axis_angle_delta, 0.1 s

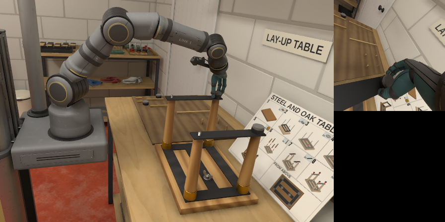R 593 -16 256, -1 -2 -100, 81 59 -3, 40, tips 13 13 104, 20 65 105, 6 65 105. Base. Camera 119 -835 571, 30 87 -40, 95 -29 9

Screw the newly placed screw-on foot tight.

position: 0.1 -0.1 0.2; rotation: 0.04 -0.02 1.00 33.5; gripper: 3.1; thumb: -0.1 0.4 0.0; index: 0.0 -0.5 0.0; middle: 0.0 -0.4 0.0
base: 0.0 0.0 0.0
